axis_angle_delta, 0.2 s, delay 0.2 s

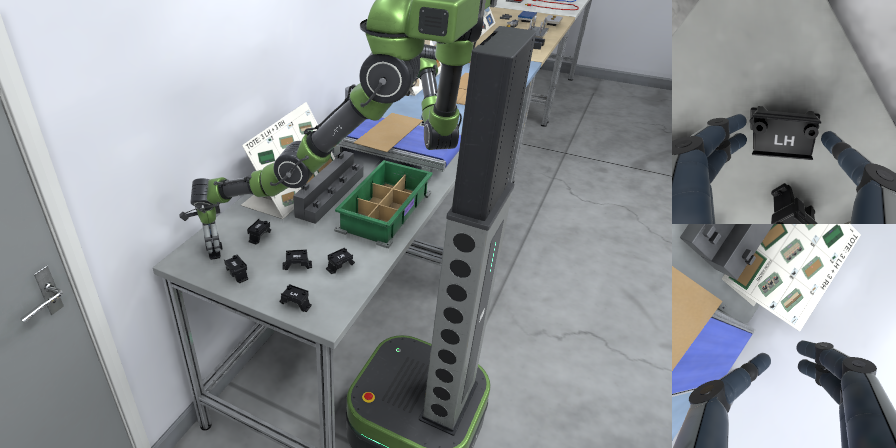R 455 -484 1196, 83 30 -47, 22 61 76, 28, tips 0 -23 146, 12 22 146, -12 22 146. L 678 278 909, 0 0 -100, 72 -69 0, 82, tips 0 50 145, 12 -49 147, -12 -49 147. Base. Camera -434 1362 2032, 41 -70 -58, -87 -50 -1

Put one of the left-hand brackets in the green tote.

right position: 0.0 0.0 0.0; gripper: 2.8; thumb: 0.0 0.0 0.0; index: 0.0 0.0 0.0; middle: 0.0 0.0 0.0
left position: 0.0 0.0 0.0; gripper: 6.8; thumb: 0.0 -0.8 0.1; index: 0.0 0.7 0.0; middle: 0.0 0.7 0.0
base: 0.0 0.0 0.0
